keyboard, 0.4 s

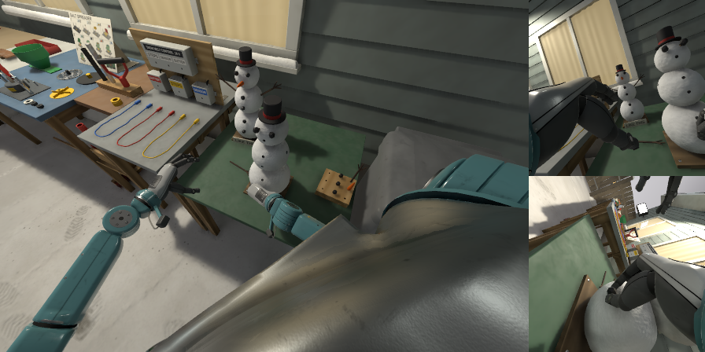R -22 600 360, 3 80 60, -81 -33 49, 4, tips 15 33 124, 16 59 125, 7 44 63. L -225 463 340, 54 65 54, 3 62 -78, 85, tips 15 3 125, 21 -97 125, 4 -96 125. Base. Head -33 54. Camera 702, 0 81 59, 100 0 0

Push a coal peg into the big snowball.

R> thumb -2 -21 7 index -3 20 7 middle 0 -1 -1
